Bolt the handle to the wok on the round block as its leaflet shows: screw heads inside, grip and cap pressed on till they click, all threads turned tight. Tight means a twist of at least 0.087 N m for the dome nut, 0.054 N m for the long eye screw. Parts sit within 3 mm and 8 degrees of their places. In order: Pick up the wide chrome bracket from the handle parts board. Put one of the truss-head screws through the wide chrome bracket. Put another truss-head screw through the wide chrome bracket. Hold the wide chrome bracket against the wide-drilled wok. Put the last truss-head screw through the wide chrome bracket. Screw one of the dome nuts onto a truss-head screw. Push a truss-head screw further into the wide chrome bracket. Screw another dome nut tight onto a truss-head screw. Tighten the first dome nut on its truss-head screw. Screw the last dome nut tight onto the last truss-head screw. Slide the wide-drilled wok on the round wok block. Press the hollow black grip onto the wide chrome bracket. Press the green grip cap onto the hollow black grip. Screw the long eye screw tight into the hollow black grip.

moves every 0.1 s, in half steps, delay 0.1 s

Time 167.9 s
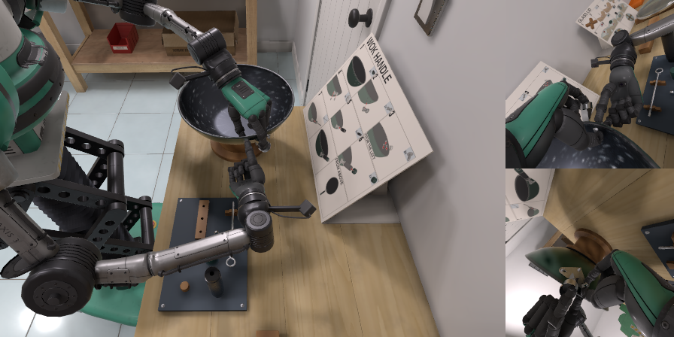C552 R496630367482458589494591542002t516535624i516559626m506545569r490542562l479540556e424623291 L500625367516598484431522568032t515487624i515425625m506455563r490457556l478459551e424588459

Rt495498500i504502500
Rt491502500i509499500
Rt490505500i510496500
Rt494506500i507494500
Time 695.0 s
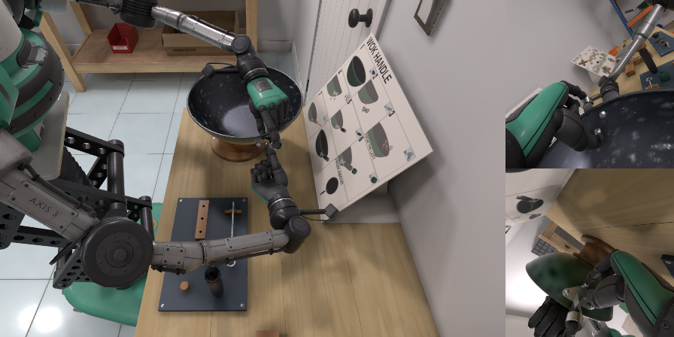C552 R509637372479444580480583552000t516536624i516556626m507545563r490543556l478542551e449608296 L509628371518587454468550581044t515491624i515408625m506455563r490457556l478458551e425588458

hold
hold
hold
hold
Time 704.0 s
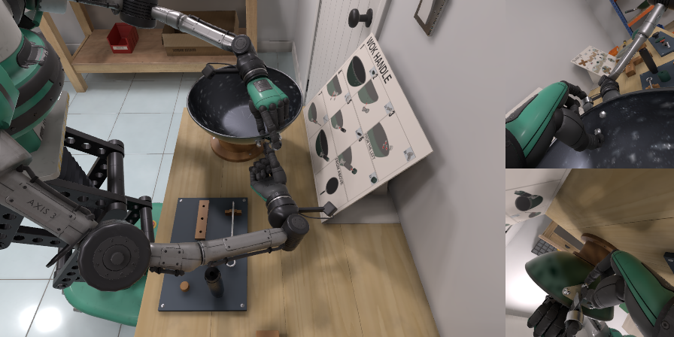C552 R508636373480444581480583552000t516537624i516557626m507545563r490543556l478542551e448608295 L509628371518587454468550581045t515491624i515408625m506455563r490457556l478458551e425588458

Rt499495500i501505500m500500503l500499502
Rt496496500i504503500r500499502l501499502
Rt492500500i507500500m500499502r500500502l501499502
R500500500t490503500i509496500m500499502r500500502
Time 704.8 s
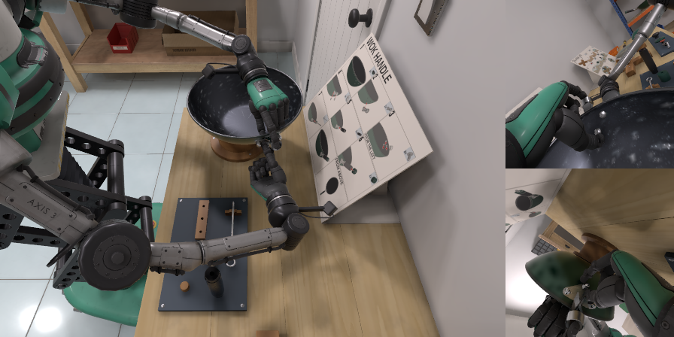C552 R508636373479444580480583552000t506538624i525555626m507544568r490542560l478541554e448608295 L509628371518587454468550581045t515491624i515408625m506455563r490457556l478458551e425588458

Rt511508499i496491498l500500501
Ri497492497r500500501
Rt510508498
Rt509509497i497490496m500500501
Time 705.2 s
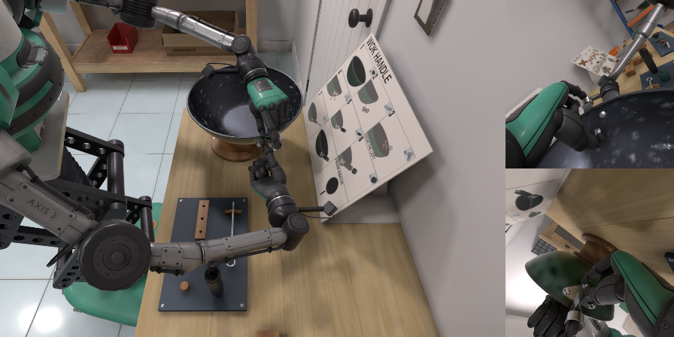C552 R508636373479444580480583552000t510539625i522555627m507545568r490542561l478540555e448608295 L509628371518587454468550581045t515491624i515408625m506455563r490457556l478458551e425588458

Rt508510496
Rt508511495i497489495
Rt507512495i498488495 Lt501482499
Rt507513495
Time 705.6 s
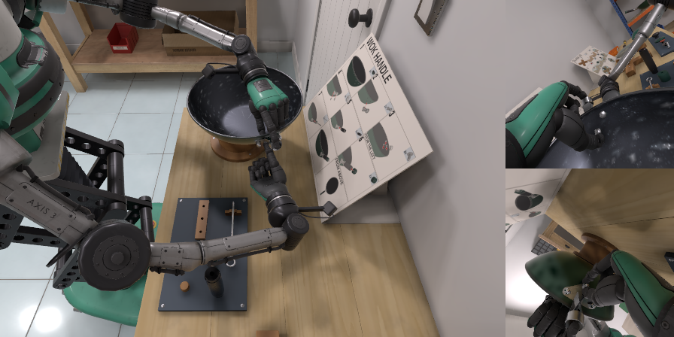C552 R508636373479444580480583552000t513537625i519556627m507545569r490542561l478540555e448608295 L509628371518587454468550581044t515491624i515408625m506455563r490457556l478458551e425588458

hold
Rt502500500i500501500
Rt501497500i499504500
Rt501496500i499505500
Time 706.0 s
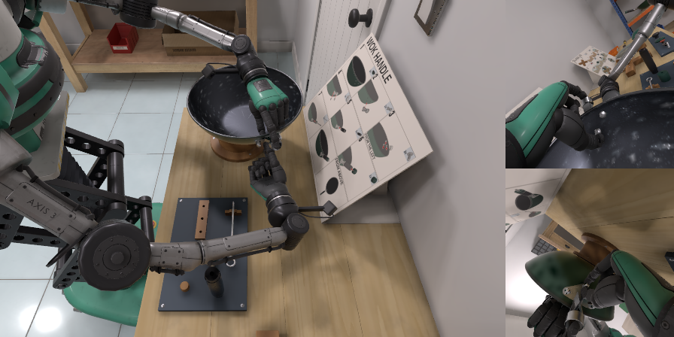C552 R508636373479444580480583552000t516536624i516557626m507545569r490542561l478540555e448608295 L509628371518587454468550581045t515491625i515408625m506455563r490457556l478458551e425588458

Rt498497500i501503500
Rt493499500i506501500
Rt490503500i510497500
Rt489504500i509495500
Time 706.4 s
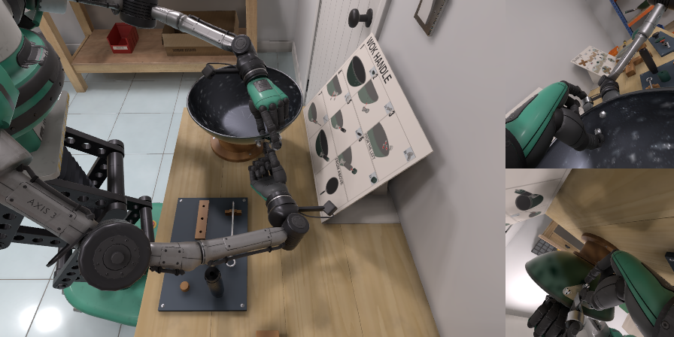C552 R508636373480444581480583552004t515534624i518561626m507545569r490542561l478540555e448608295 L509628371518587454468550581044t515491625i515408625m506455563r490457556l478458551e425588458

Rt495505499i504494499
Rt502508499i498491498
Rt508511498i495488497 Li500514501
Rt511508499i495491498
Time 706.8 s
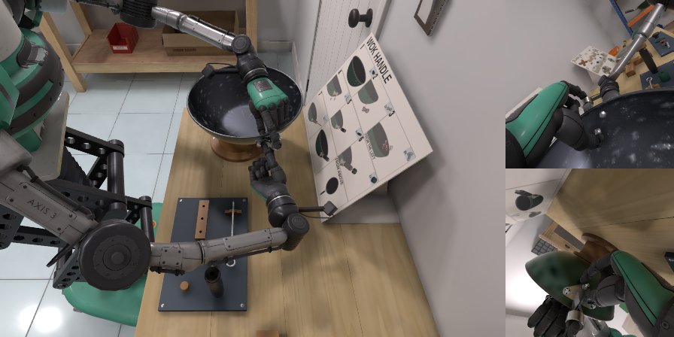C552 R508636373479444580480583552000t506539624i525554625m507545569r490542561l478540555e448608295 L509628371518587454468550581045t515491625i515408625m506455563r490457556l478458551e425588458

hold
Rt510507498
Rt509509497i498491496
Rt509510496i498490495
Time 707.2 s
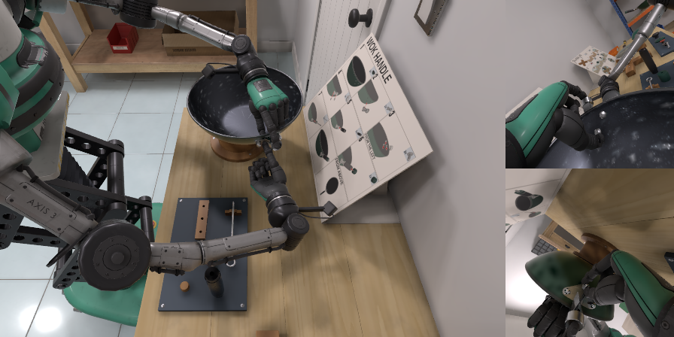C552 R508636373479444580480583552000t510539625i521555627m507545569r490542561l478540555e448608295 L509628371518587454468550581045t515491625i515408625m506455563r490457556l478458551e425588458

Ri498489495
Rt508512495i498488495
hold
hold
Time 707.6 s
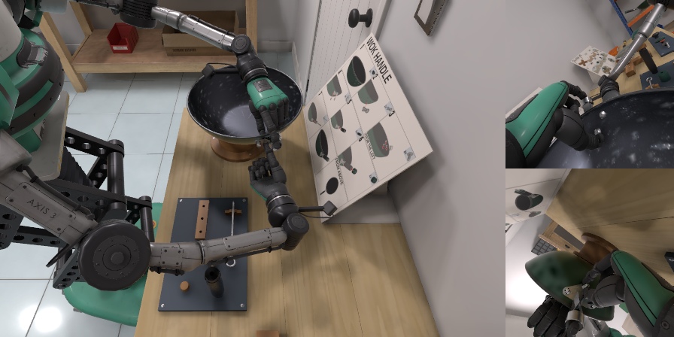C552 R508636373479444580480583552000t513537624i518556626m507545569r490542561l478540555e448608295 L509628371518587454469550581045t515491625i515408625m506455563r490457556l478458551e425588458

Rt504500500i499501500
Rt503498500i498503500
Rt503496500i499505500
Rt500497500
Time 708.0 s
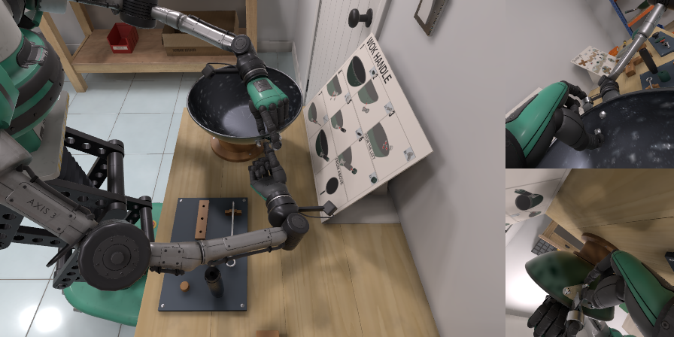C552 R508636373479444580480583552001t515535624i516558626m507545569r490542561l478540555e448608295 L509628371518587454469550581045t515491625i515408625m506455563r490457556l478458551e425588458

Rt495498500i504502500
Rt491502500i508499500
Rt489504500i510496500
Rt493505500i507494500
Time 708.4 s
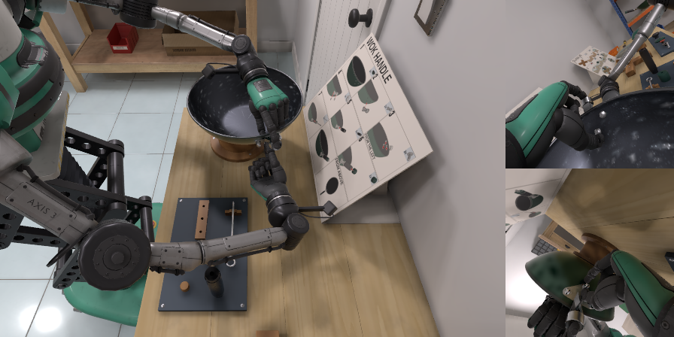C552 R508636373479444581480583552003t511535624i522560626m507545569r490542561l478540555e448608295 L509628371518587454469550581045t515491625i515408625m506455563r490457556l478458551e425588458

Rt500507500i501492499
Rt506510498i495489497
Rt509512497i494487496
Rt510507498i496492497
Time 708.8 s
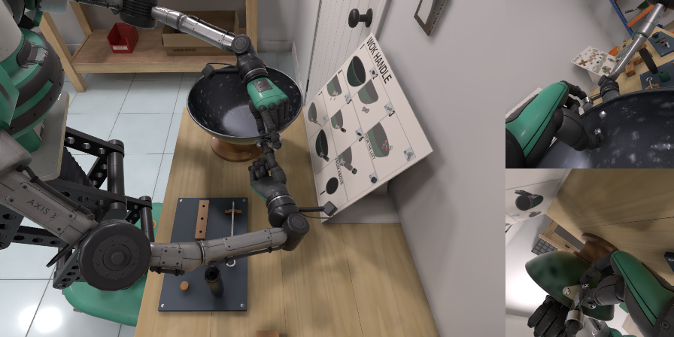C552 R508636373479444580480583552000t508540624i524554626m507545569r490542561l478540555e448608295 L509628371518587454469550581045t515491625i515408625m506455563r490457556l478458551e425588458

hold
Rt510508498i498492497
Rt509509497i498491496
Rt509510497
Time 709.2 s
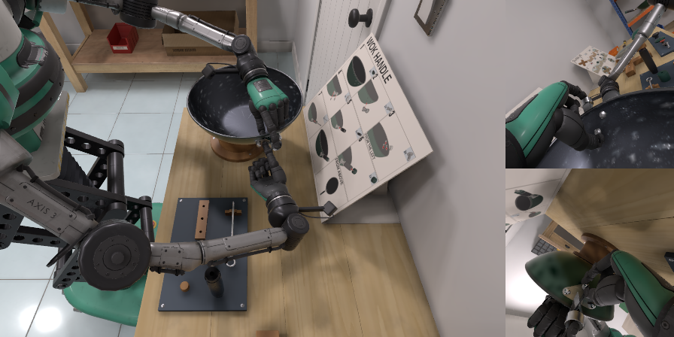C552 R508636373479444580480583552000t511539625i521555626m507545569r490542561l478540555e448608295 L509628371518587454469550581045t515491625i515408625m506455563r490457556l478458551e425588458

Rt508511496i497489496
hold
hold
Rt507513495
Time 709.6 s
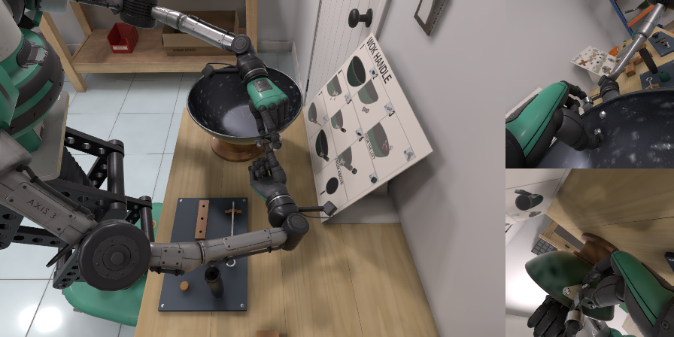C552 R508636373479444580480583552000t513537625i517556626m507545569r490542561l478540555e448608295 L509628371518587454468550581045t515491625i515408625m506455563r490457556l478458551e425588458

Rt501499499i500501499
Rt500496499i500504499
Rt499496500i500505500
Rt497498500i503503500
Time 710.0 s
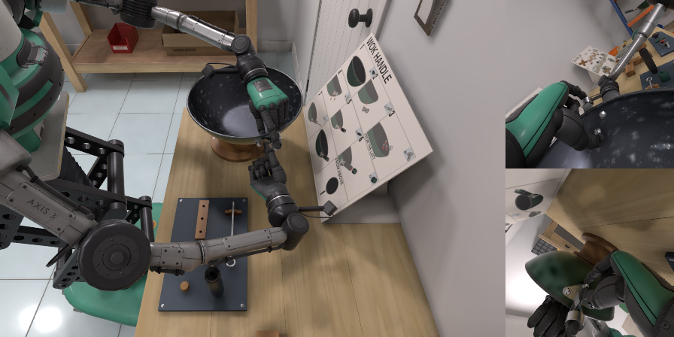C552 R508636373479444580480583552003t514534624i517559626m507545569r490542561l478540555e448608295 L509628371518587454469550581045t515491625i515408625m506455563r490457556l478458551e425588458

Rt493500500i506500500
Rt491503500i508496500
Rt492504500i507496500
Rt498506500i502494499
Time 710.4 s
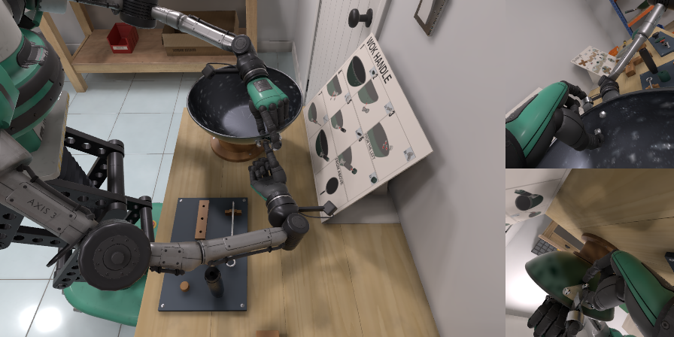C552 R508636373479444580480583552002t509535624i523560626m507545569r490542561l478540555e448608295 L509628371518587454469550581045t515491625i515408625m506455563r490457556l478458551e425588458

Rt505509499i498490498
Rt509512498i495487497
Rt511507499i496491498
Ri496492497
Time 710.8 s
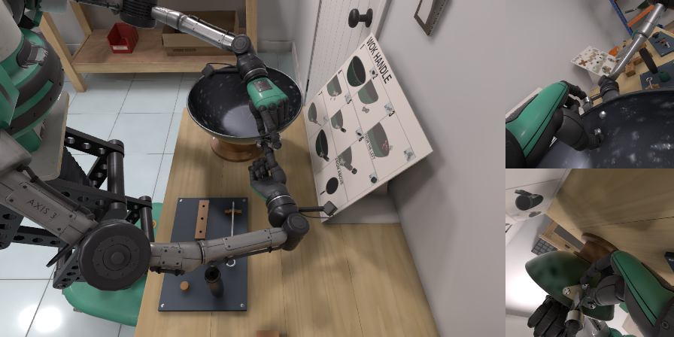C552 R508636373479444580480583552000t508541624i524553626m507545569r490542561l478540555e448608295 L509628371518587454469550581045t515491625i515408625m506455563r490457556l478458551e425588458

Ri497492497
Ri498492497
hold
hold
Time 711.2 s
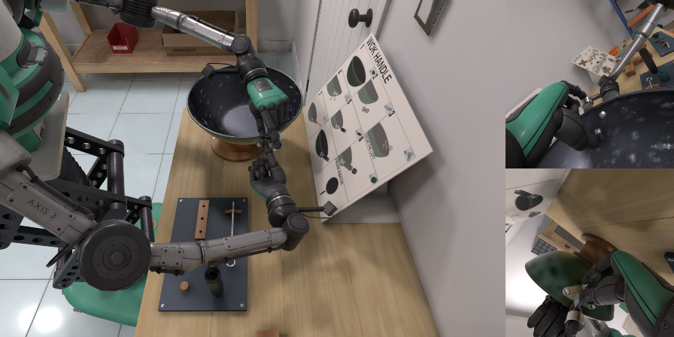C552 R508636373479444580480583552000t510539625i522555627m507545569r490542561l478540555e448608295 L509628371518587454469550581045t515491625i515408625m506455563r490457556l478458551e425588458

hold
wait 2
Rt505511497i498489496
Rt502506498i500494497
Rt497500499i503501499 Li501515501
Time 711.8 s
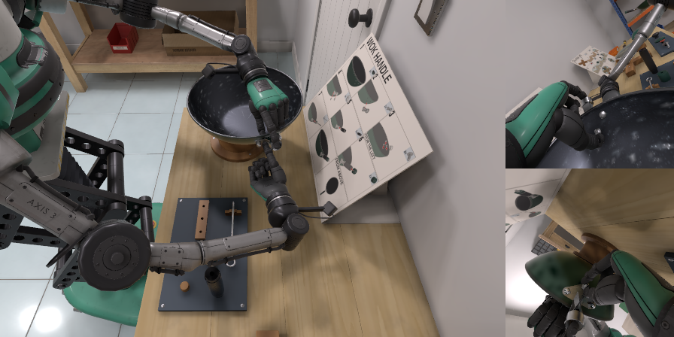C552 R508636373479444580480583552000t510539625i522555627m507545569r490542561l478540555e448608295 L509628371518587454468550581045t515491625i515408625m506455563r490457556l478458551e425588458

Rt496497499i504503499
Rt498496500i500504500
Rt502495500i496505500
Rt507495500i493504500
